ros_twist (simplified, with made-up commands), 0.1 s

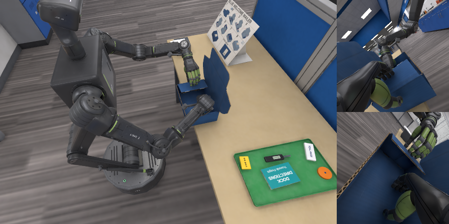R 533 -45 797, 15 0 -99, 13 99 2, 62, tips 14 7 124, 20 83 125, 4 84 125, -12 84 122, -28 87 109. L 503 108 874, 0 -48 -88, -2 88 -48, 61, tips 15 -9 124, 21 -86 125, 4 -84 125, -13 -85 122, -28 -86 109. Base. Camera 282 -646 1664, 5 58 -81, 98 -19 -7

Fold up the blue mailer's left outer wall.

right_twist: {linear: {x: 0.000, y: 0.000, z: 0.000}, angular: {x: 0.00, y: 0.00, z: 0.00}}
right_gripper: {position: 0.059}
right_thumb: {thumb_x: 0.000, thumb_y: 0.000, thumb_z: 0.000}
right_index: {index_x: 0.000, index_y: 0.000, index_z: 0.000}
right_middle: {middle_x: 0.000, middle_y: 0.000, middle_z: 0.000}
right_ring: {ring_x: 0.000, ring_y: 0.000, ring_z: 0.000}
right_little: {little_x: 0.000, little_y: 0.000, little_z: 0.000}
left_twist: {linear: {x: 0.003, y: -0.005, z: -0.006}, angular: {x: 0.06, y: -0.03, z: -0.04}}
left_gripper: {position: 0.061}
left_thumb: {thumb_x: 0.000, thumb_y: 0.000, thumb_z: 0.000}
left_index: {index_x: -0.002, index_y: 0.010, index_z: -0.007}
left_middle: {middle_x: 0.000, middle_y: 0.000, middle_z: 0.000}
left_ring: {ring_x: 0.000, ring_y: 0.000, ring_z: 0.000}
left_little: {little_x: 0.000, little_y: 0.000, little_z: 0.000}
cmd_vel: {linear: {x: 0.000, y: 0.000}, angular: {z: 0.00}}
